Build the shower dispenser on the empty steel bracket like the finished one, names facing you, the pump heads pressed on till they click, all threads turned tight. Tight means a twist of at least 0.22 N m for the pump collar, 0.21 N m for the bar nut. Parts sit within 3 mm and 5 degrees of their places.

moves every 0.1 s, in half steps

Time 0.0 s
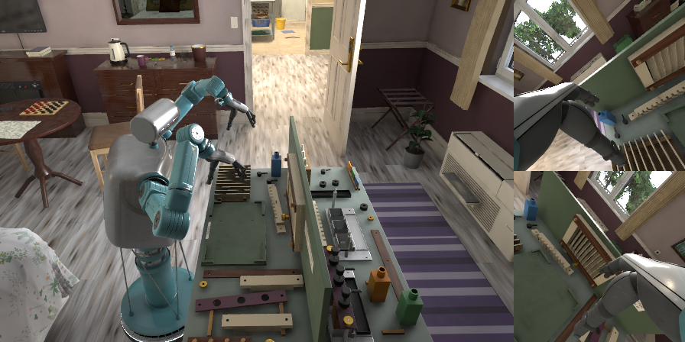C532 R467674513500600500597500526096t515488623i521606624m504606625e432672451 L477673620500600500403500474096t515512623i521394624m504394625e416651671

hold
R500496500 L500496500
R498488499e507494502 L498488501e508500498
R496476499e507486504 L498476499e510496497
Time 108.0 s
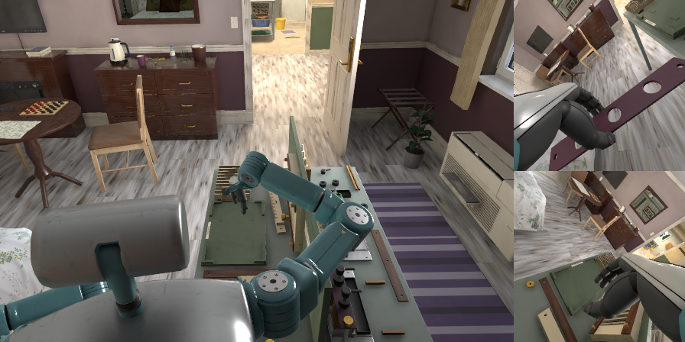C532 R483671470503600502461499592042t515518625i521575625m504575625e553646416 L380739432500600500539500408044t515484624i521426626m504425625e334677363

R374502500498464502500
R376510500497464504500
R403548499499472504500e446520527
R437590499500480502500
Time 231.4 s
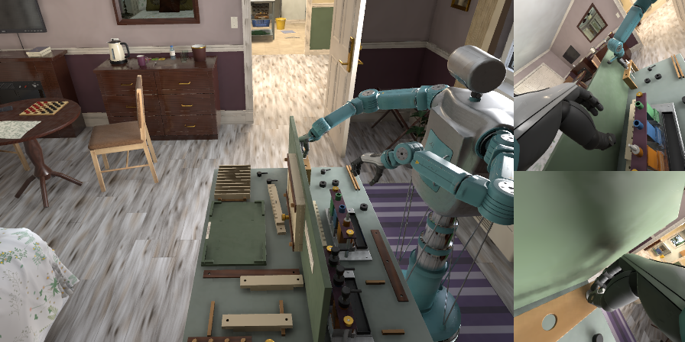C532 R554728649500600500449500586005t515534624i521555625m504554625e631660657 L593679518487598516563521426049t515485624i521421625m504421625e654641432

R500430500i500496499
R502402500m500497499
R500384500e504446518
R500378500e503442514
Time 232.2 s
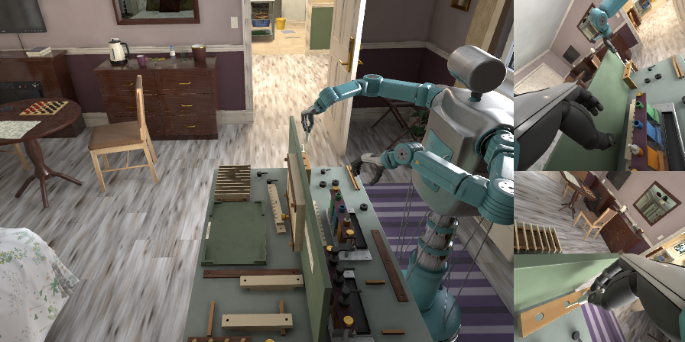C532 R558689642499600500441499580004t515534625i521554626m504553626e634642664 L593679518487598516563521426049t515485624i521421625m504421625e654641432

R536488390500454498500
R537500382500450498500
R535498382500450500500e486496483
R535496382500450500500
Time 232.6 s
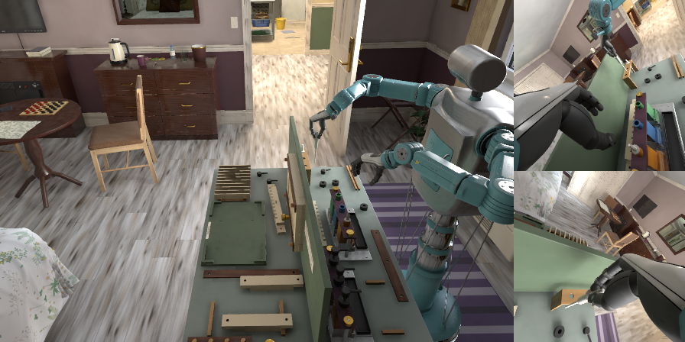C532 R565687618500600501416499555004t515534625i521554626m504553626e632642662 L593679518487598516563521426049t515485624i521421625m504421625e654641432

R535494384500452498500
R535496384498452498500
R535498384498450500500e479496466
R535496384500450500500
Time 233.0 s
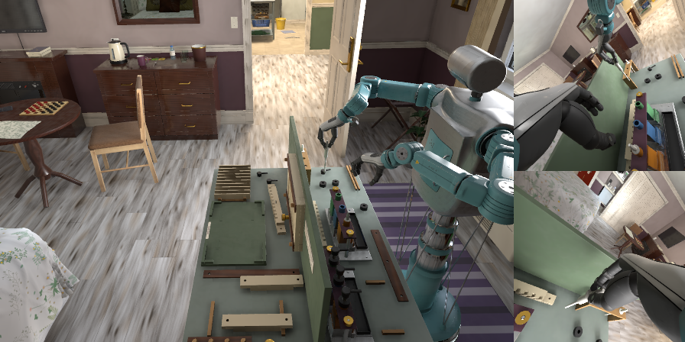C532 R573686593500600500402499521004t515534625i521554626m504553626e628642655 L593678518487598516563521426049t515485624i521421625m504421625e654641432

R535496384500450500500
R535496384500452498500
R532498395498456498500
R526498411498462500500e484496457
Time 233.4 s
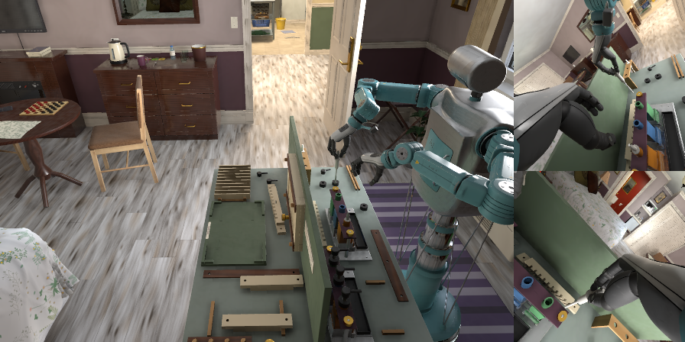C532 R580685569500600501401500486004t515534625i521554626m504553626e622642644 L593678518487598516564521426049t515485624i521421625m504421625e654641432

R518506438498474500500
R511514469500486500500
R505518489
R500512498
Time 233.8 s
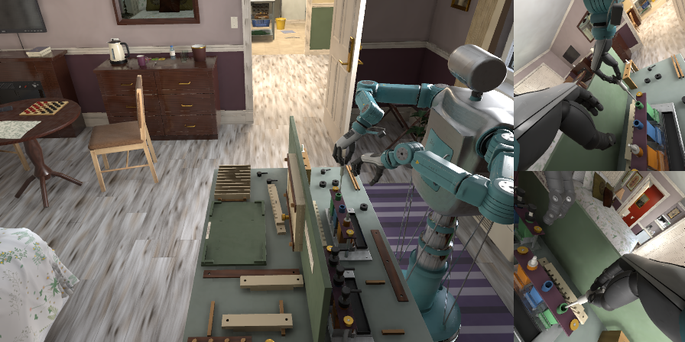C532 R583688561500600501404500473004t515534625i521554626m504553626e621642639 L593679518487598516563521426049t515485624i521421625m504421625e654640432

R500506500498500500500
hold
hold
hold
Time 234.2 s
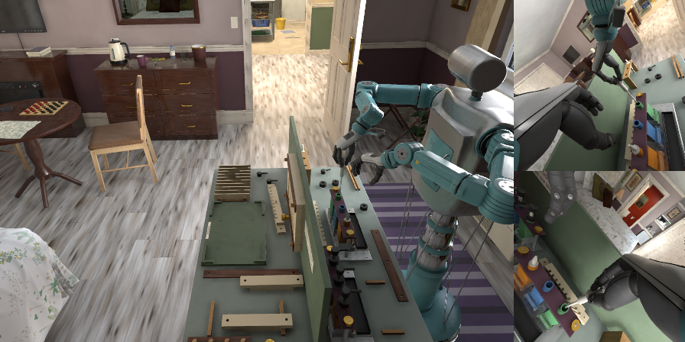C532 R583689561500600500404500473004t515534625i521554626m504553626e621643640 L593678518487598516563521426049t515485624i521421625m504421625e654640432

R500510498504500502500
R502520498506500503500
R502530498504500504500
R500538500
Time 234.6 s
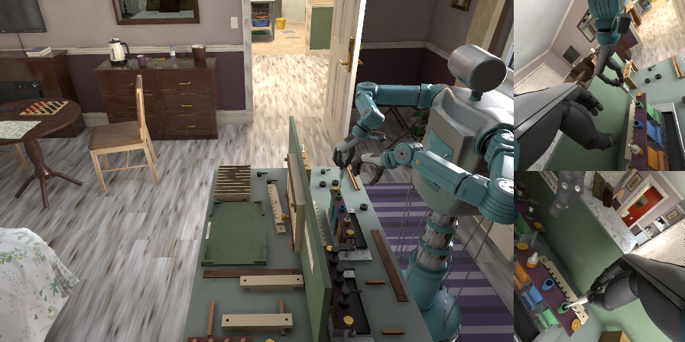C532 R583692560498600503404499473004t515534625i521554626m504553626e620645638 L593678518487598516563521426049t515485624i521421625m504421625e654640432

R500552500
R500562500
R500570500e502534498
R500570500e502530496
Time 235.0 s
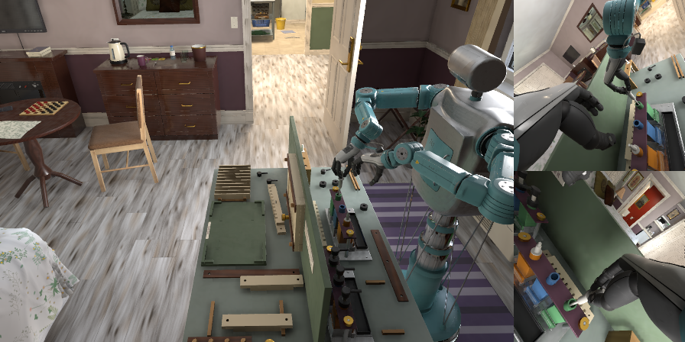C532 R583705560498600503404499473004t515534625i521554626m504553626e621651638 L593679518487598516563521426049t515485624i521421625m504421625e654641432

R500554500
R502536500
R500528500
R500526500
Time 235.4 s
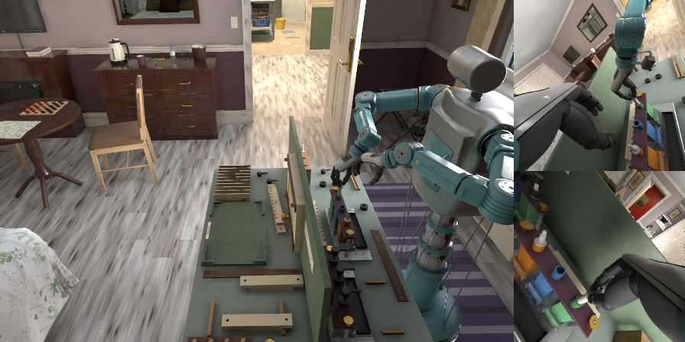C532 R583714560498600503404499473004t515534625i521554626m504553626e621656637 L593678518486598516563521426049t515485624i521421625m504421625e654641432

R500516500
hold
hold
hold
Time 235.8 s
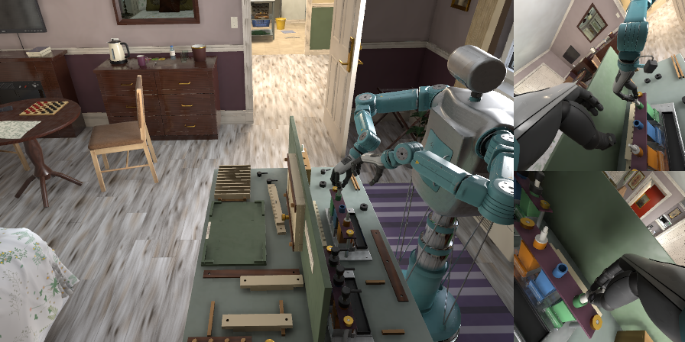C532 R583716560498600503404499473004t515534625i521554626m504553626e622657637 L593678518487598516563521426049t515485624i521421625m504421625e654641432

R500512500
R500526500
R500530500
R500526500
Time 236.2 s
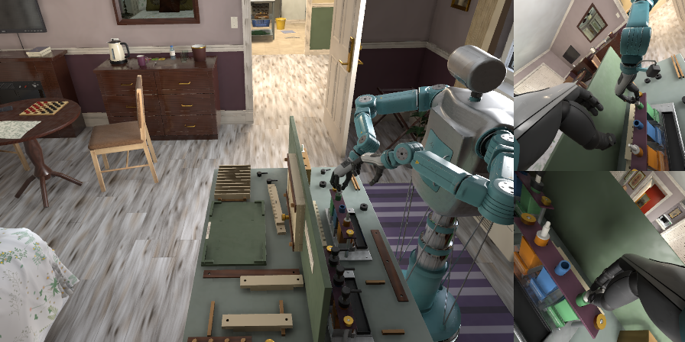C532 R583720560498600503404499473004t515534625i521554626m504553626e622660637 L593678518487598516563521426049t515485624i521421625m504421625e654641432

R500522500
R500514500
R500506500
hold
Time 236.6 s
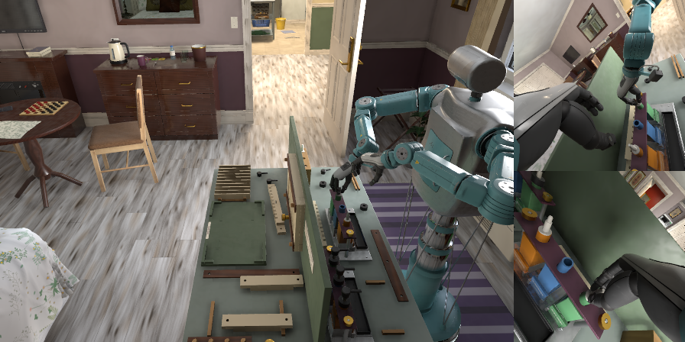C532 R583724560498600503404499473004t515535625i521554626m504553626e623662637 L593678518487598516563521426049t515485624i521421625m504421625e654641432

hold
Rt499503499i500499499m500499499
Rt500499500i500499500m500499500
Ri500501500m500501500
Rt500498500i500502500m500502500
Rt500498500i500503500m500503500
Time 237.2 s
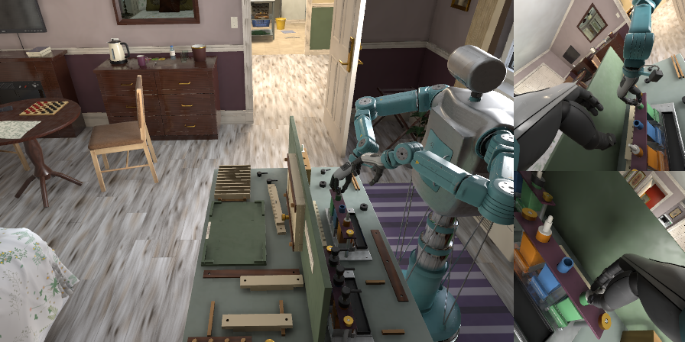C532 R583724560498600503404499473007t515533625i521555626m503554626e623662637 L593678518487598516563521426049t515485624i521421625m504421625e654641432

Rt500497500i500503500m500503500
Rt500493500i500509500m500511500
Rt500493500i500510500m500512500
Rt500496500
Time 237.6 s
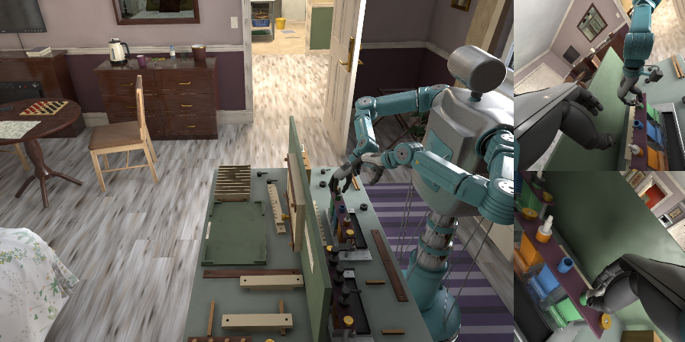C532 R583724560498600503404499473017t515529625i521561625m503561626e623662637 L593678518487598516563521426049t515485624i521421625m504421625e654641432

Rm501504500
hold
hold
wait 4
R500486502
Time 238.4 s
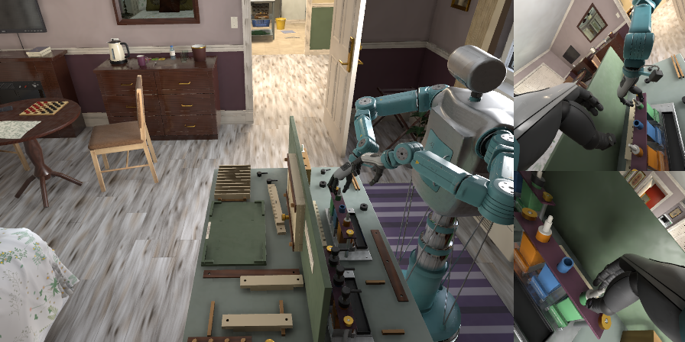C532 R583724560498600503404499473026t515526625i521567626m504567626e623662637 L593678518487598516563521426049t515485624i521421625m504421625e654641432

R498460502
R492446525500510500500e498466520
R484450566500524500500e506466544
R475466601500534500500e518476563
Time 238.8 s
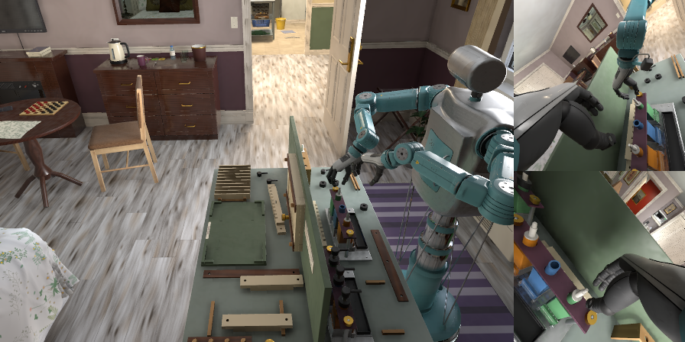C532 R582714567498600503402498481026t515526625i521567626m504567626e623656642 L593678518487598516563521426049t515485624i521421625m504421625e654641432

R471480617498540500500e526484568
R469486621498542500500e530488565
R469488621500544498500e529490558
R469488621500544498500e531490555
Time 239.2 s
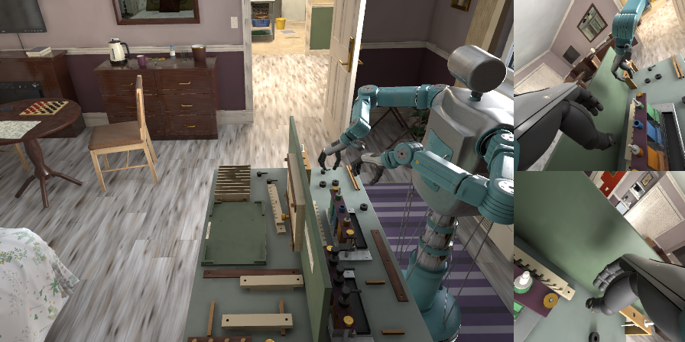C532 R576711589499600502400498507026t515526625i521567626m504567626e629653656 L593678518487598516563521426049t515485624i521421625m504421625e654641432

R469488621500542500500e531488549
R469490623500542500500e530490543
R469490623500542500500e530490539
R469488621500542500500e525490532
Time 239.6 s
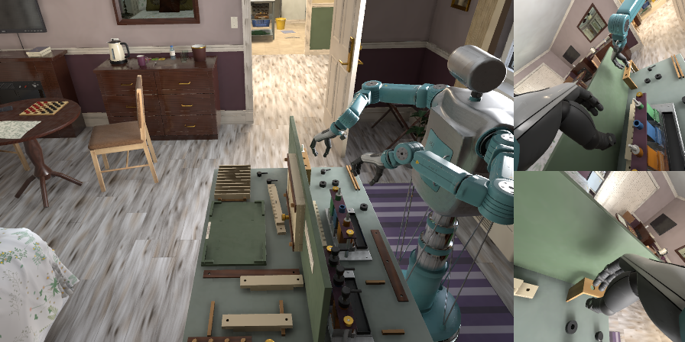C532 R569708618500600502409499542026t515526625i521567626m504567626e636651666 L593678518487598516563521426049t515485624i521421625m504421625e654641432

R469488621500542500500e523490526
R469488621500542500500e518492520
R469488621500544502500e513494515
R469488621500544502500e507494507
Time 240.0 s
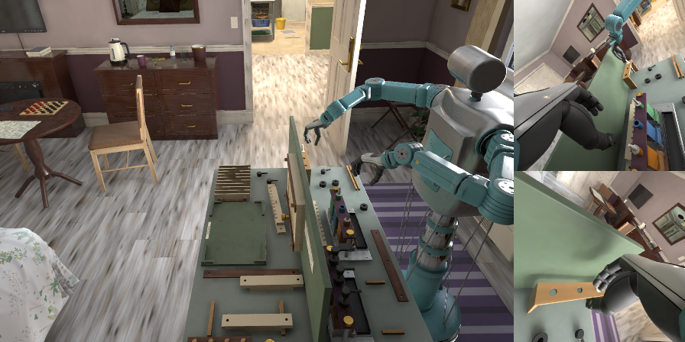C532 R562706645500600501427500568026t515526625i521567626m504567626e640649670 L593679518487598516564521426049t515485624i521421625m504421625e654641432

R469488619500542500500e500494500
R471500603500536500500e493500493
R475522573500526502500e489510487
R480534540500514502500
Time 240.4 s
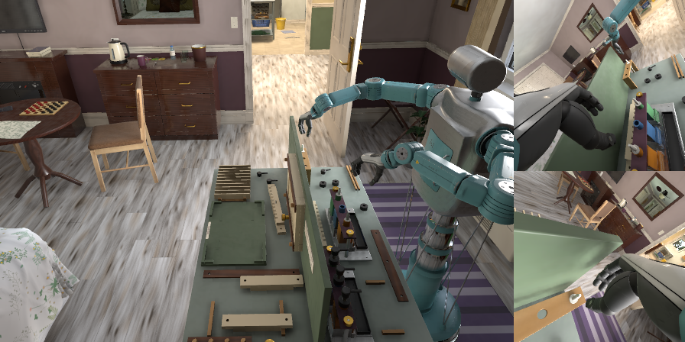C532 R556706666500600500447500585026t515526625i521567626m504567626e639649669 L593679518487598516564521426049t515485624i521421625m504421625e654641432

R489534515502506500500
R496524502
R500516498
R500508500
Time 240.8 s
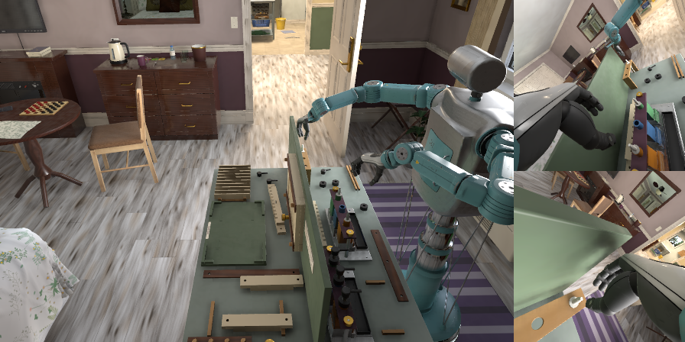C532 R555711668501600500450500586026t515526625i521567626m504567626e637652667 L593678518487598516563521426049t515485624i521421625m504421625e654641432

hold
hold
hold
R498524498
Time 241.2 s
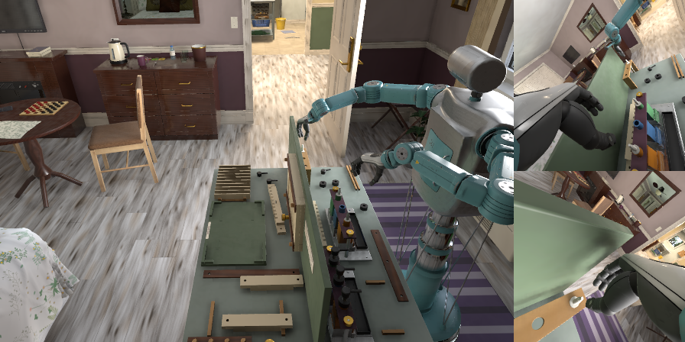C532 R555712668500600501450500586026t515526625i521567626m504567626e637652667 L593678518487598516563521426049t515485624i521421625m504421625e654641432

R494550497498500500500
R494564497
R498560498
R500548498
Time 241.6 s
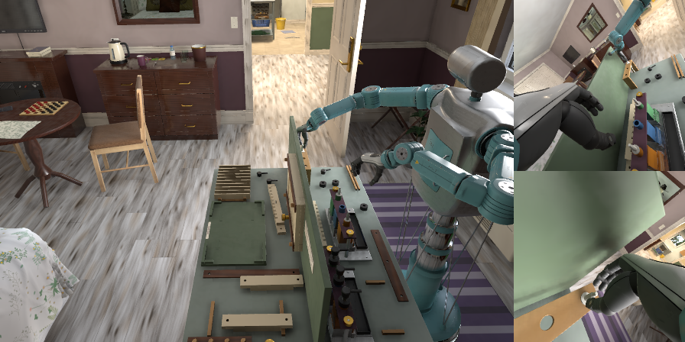C532 R554725667501600500450501586026t515526625i521567626m504567626e636658664 L593678518487598516563521426049t515485624i521421625m504421625e654641432

R500532500
R500518500
R500510500
hold
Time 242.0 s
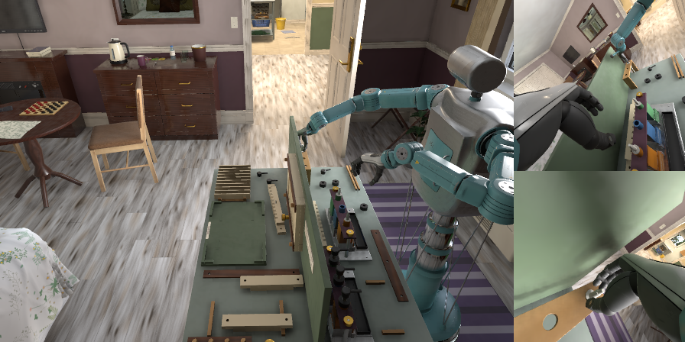C532 R554729668500600500450500586026t515526625i521567626m504567626e635660663 L593678518487598516563521426049t515485624i521421625m504421625e654641432

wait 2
Rt500508500i500494500m500494500
hold
Ri500494500m500494500
Rt500506500i500494500m500494500
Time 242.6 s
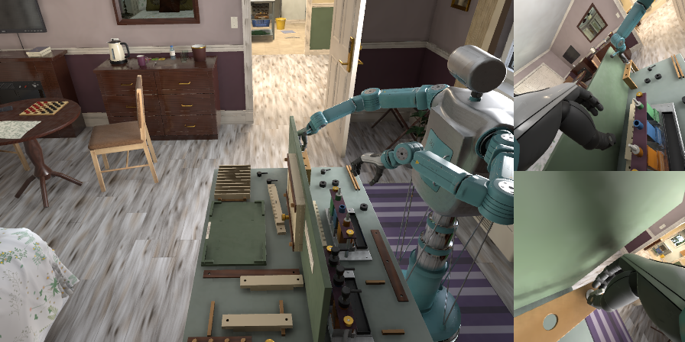C532 R554729667500600500450500586014t515533625i521562626m504562626e635660663 L593678518487598516563521426049t515485624i521421625m504421625e654641432

Rt500506500i500494500m500494500
Rt500506500i500494500m500494500
Rt500501499i500493499m500494499
Rt500502499i500497499m500499499
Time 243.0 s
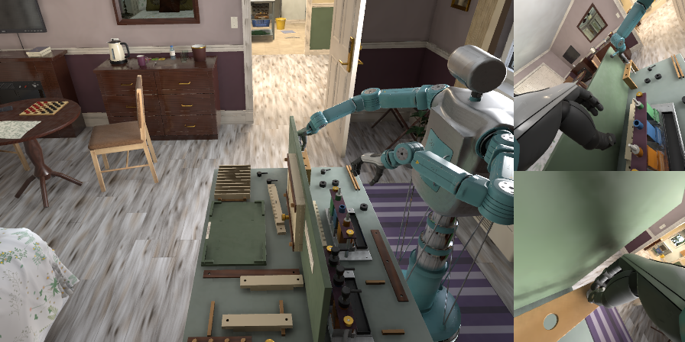C532 R554729667500600500450500586005t515536626i521556626m504556626e635660663 L593678518487598516563521426049t515485624i521421625m504421625e654641432

Rt500509498i500497499m500499499
Rt501510498
R500486500 L503498486500496500500
R500462500i499497499m500498499e503474512 L504496461500492500500
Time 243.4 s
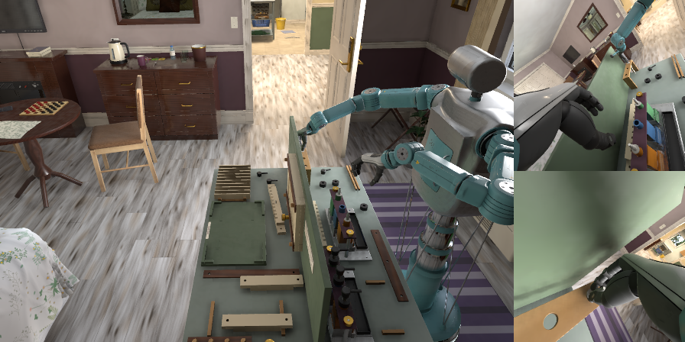C532 R554728667500600500450500586004t515537625i522556626m504557626e635660663 L593678517486598516564521426049t515485624i521421625m504421625e655641431

R500428500 L510494431500486500500
R500400500 L513492402500478500500
R502384500 L515490384500474500500
R502378500 L517490378500474500500
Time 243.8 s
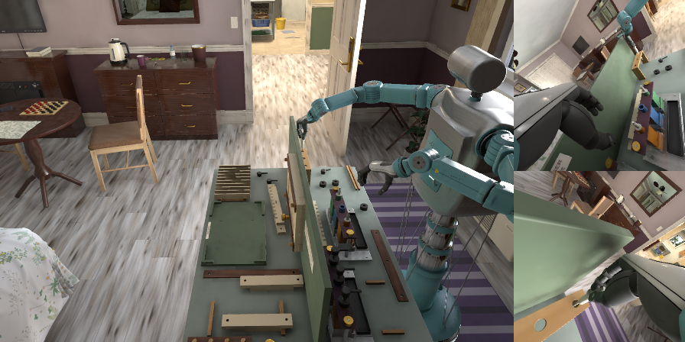C532 R554712667500600500450500586004t515537625i521556626m504557626e637651667 L595677501484598514573521435049t515485624i521421625m504421625e671641424

R505384489500496500500 L516490388500476500500
R515398470500490500500e511454515 L511492407498478498500
R523422442500482500500 L508494431498484498500
R526446411500474498500 L506496455500490500500
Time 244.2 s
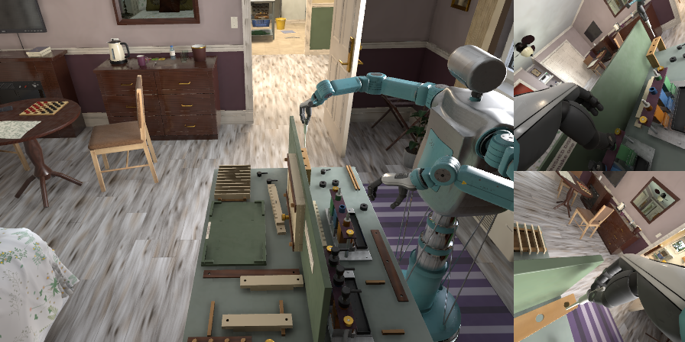C532 R556688663499600500445500584004t515538625i521556626m504557626e639642670 L598675479482598511583521448049t515485624i521421625m504421625e687640421

R524464389500468498500 L504498474500494500500
R523472381500466500500 L501498486
R525478381500464500500e487486485 L499500494
R525482383500464500500
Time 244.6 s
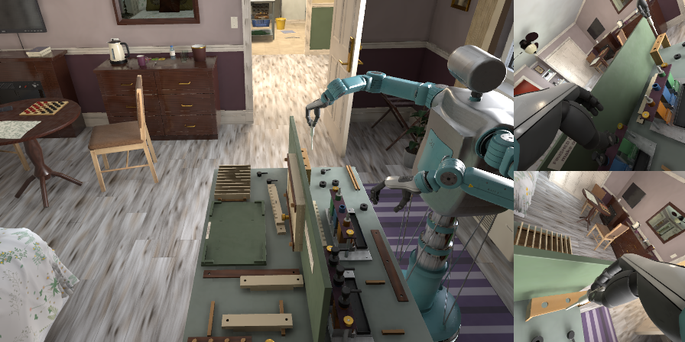C532 R562680637499600500425499566004t515538625i521556626m504557626e637640668 L599674474482598511584521451049t515485624i521421625m504421625e690640421

R525490381498466498500 L500500500
R525496379498466498500
R527498379500464498500e470496461
R527498381500464500500e470494457
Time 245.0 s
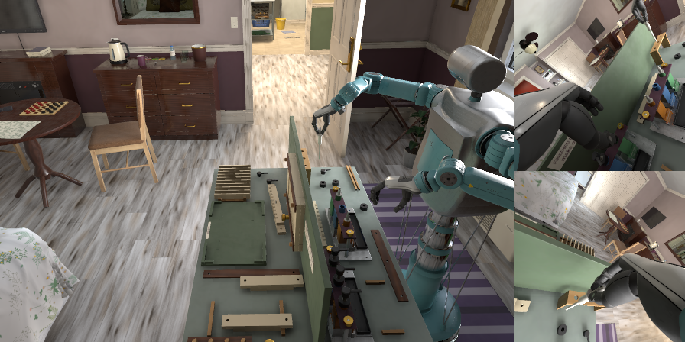C532 R568679611500600500410500544004t515538625i521556626m504557626e631639661 L599674474482598511584521451049t515485624i521421625m504421625e690641421

R527500381500466500500e469498453
R525500381500466500500e469498447
R525502379498464498500e468496437
R525504379498464498500
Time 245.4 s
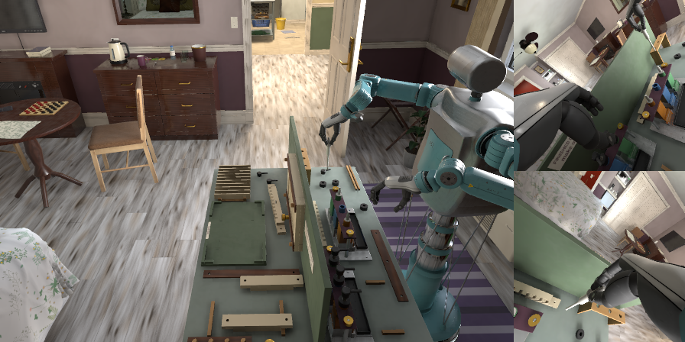C532 R573678589500600501403500523004t515538625i521556626m504557626e624638649 L599674474482598511584521451049t515485624i521421625m504421625e690640421

R525508381500466500500
R525510381500466500500
R525514381498466500500e479506424
R525518381498464500500e485506425
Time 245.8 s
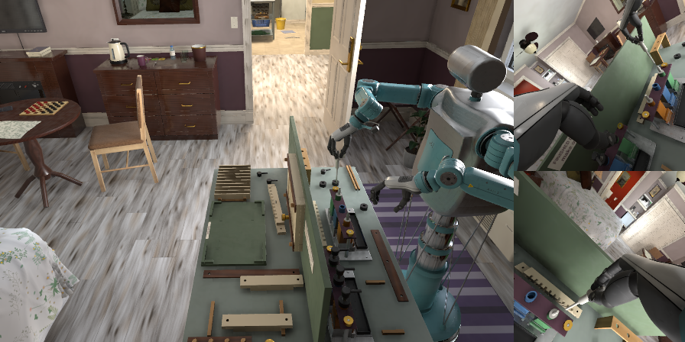C532 R579681560500600500400500494004t515538625i521556626m504557626e619639633 L599675474482598511584521451049t515485624i521421625m504421625e690641421

R524520393500468500500e490508431
R520520412500474500500e492508438
R514522438498482500500
R505520467498490500500
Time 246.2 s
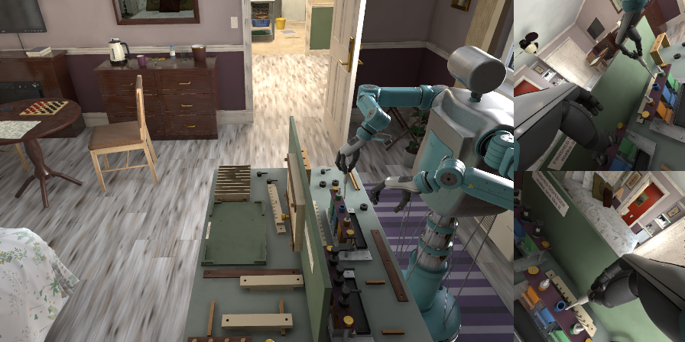C532 R583685542500600501403501476004t515538625i521556626m504557626e617641620 L599675474482598511584521451049t515485624i521421625m504421625e690641421

R503518490
R502514500t500506498i500496498
R500506500
hold
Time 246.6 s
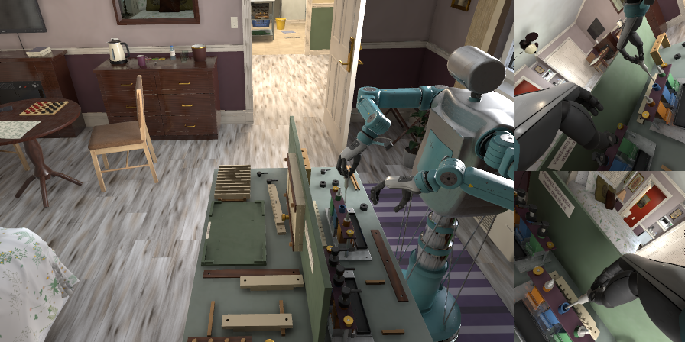C532 R583688539500600500404500473004t515537625i521556626m504557626e617643619 L599674474482598511584521451049t515485624i521421625m504421625e690641421

hold
hold
R502506500500500504500
R504512500499500508500
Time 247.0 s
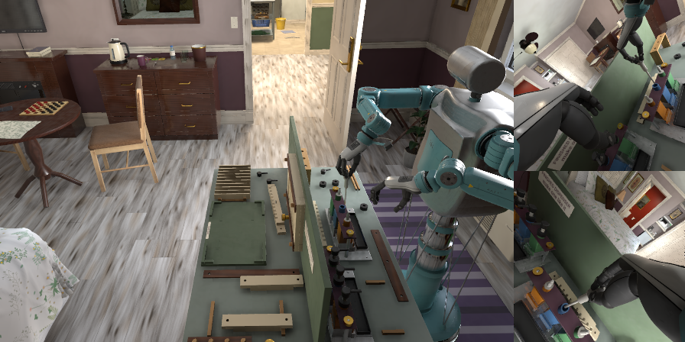C532 R583689539499600500404499473004t515537625i521556625m504557626e617643619 L599674474482598511584521451049t515485624i521421625m504421625e690641421

R504520500499500508500
R504524500501500506500
R502530500500500504500
R500538500
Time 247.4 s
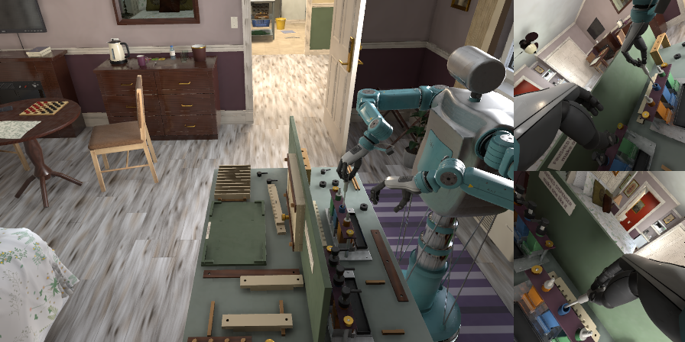C532 R584693539495600500404495474004t515537625i521556625m504557626e617646619 L599674474482598511584521451049t515485624i521421625m504421625e690641421

R500554500
R498566500
R500568500e506530495
R500562500
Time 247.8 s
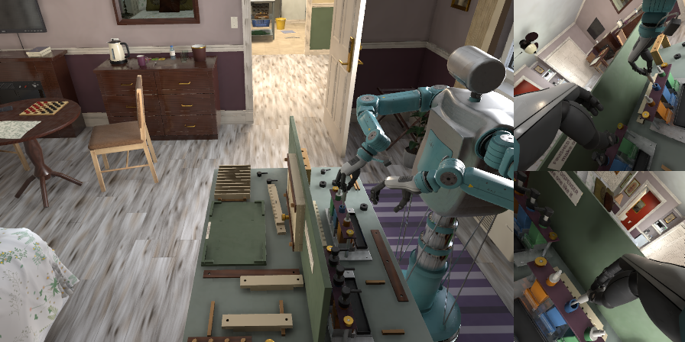C532 R584706539495600500404495473004t515537625i521556625m504557626e618653619 L599674474482598511584521451049t515485624i521421625m504421625e690641421

R500546500
R500534500
R500526500
R500522500
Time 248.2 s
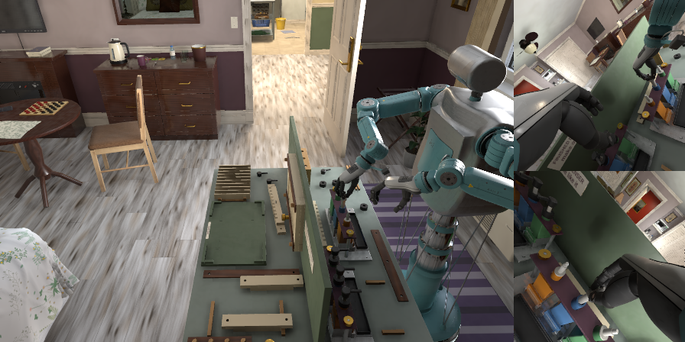C532 R584715539494600500404494473004t515537625i521556625m504557626e619657618 L599675474482598511584521451049t515485624i521421625m504421625e690640421

R500514500
hold
R500500500
hold
R500502500
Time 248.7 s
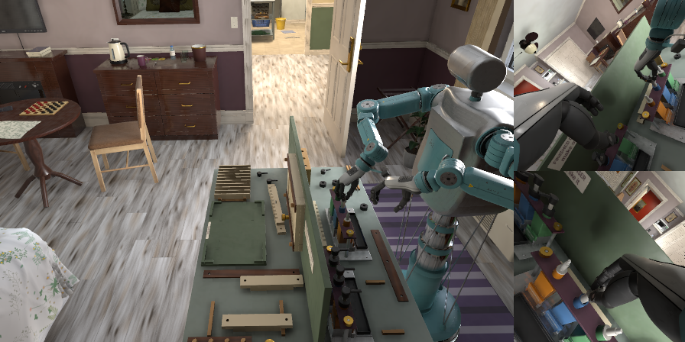C532 R584716539494600500404494473004t515537625i521556625m504557626e619658618 L599674474482598511584521451049t515485624i521421625m504421625e690640421

R500512500
R500524500
R500530500
R500528500
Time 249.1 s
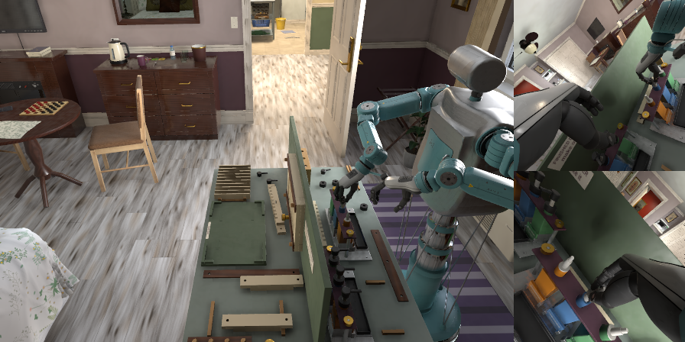C532 R584721539494600500404495473004t515537625i521556625m504557626e620661618 L599674474482598511584521451049t515485624i521421625m504421625e690640421

R500522500
R500514500
hold
hold
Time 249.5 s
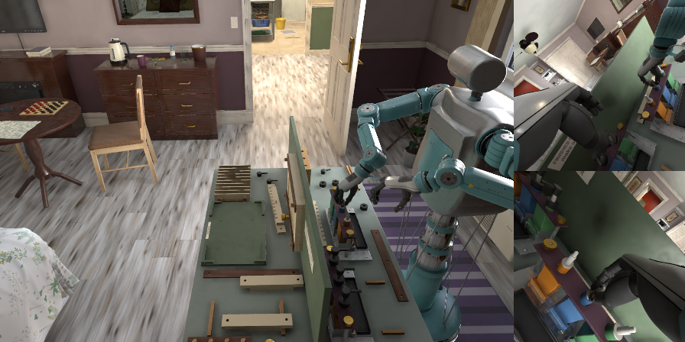C532 R584724539494600500404494473004t515537625i521556625m504557626e620663618 L599674474482598511584521451049t515485624i521421625m504421625e690640421

hold
Rt501503499i500498499m500499499 L504516524500502498500
Rt501500500i500499500m500499500 L511532551498506498500
Rt500499500i500501500m500501500 L515550579498510496500
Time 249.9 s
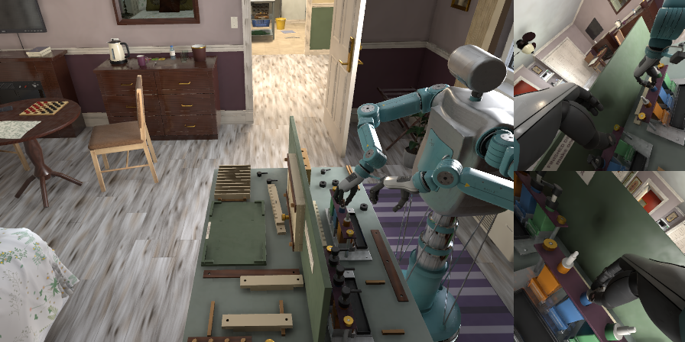C532 R584724539494600500404494473005t515537625i522556625m504557625e620663618 L600678479483598510584520449049t515485624i521421625m504421625e688640421

R500496500t500498500i500502500m500502500 L519562597498514496500
R500472502t500498500i500503500m500503500e492478503 L520568609496514496500
R501444508500498500500t500497500i500503500m500503500 L522568610496514496500e415518520
R506426540498488502500t500492500i500508500m500508500 L522568610497516494500e408522529
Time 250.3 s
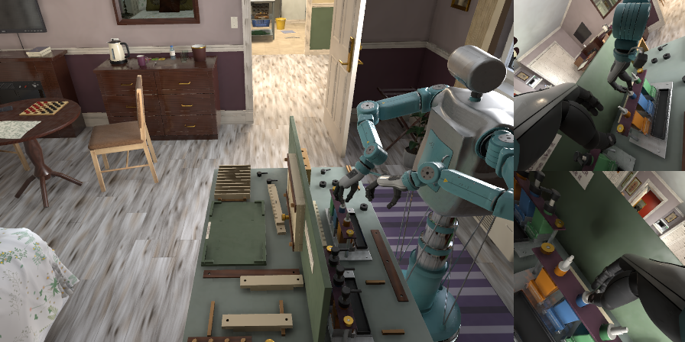C532 R584718540494600500404494473010t515534625i522559626m504560626e619659619 L604692501487599509579516440049t515485624i521421625m504421625e673644424

R513420573496478504500t500488499i500513500m500512500 L522566608497516494500e403528539
R517422599497470506500t500484499i500517500m500516500 L522568610496514496500
R520428607497466506500t500485499i500515500m500514500 L522568610496514496500
R520430609497466506500t500490500 L522568610496516496500
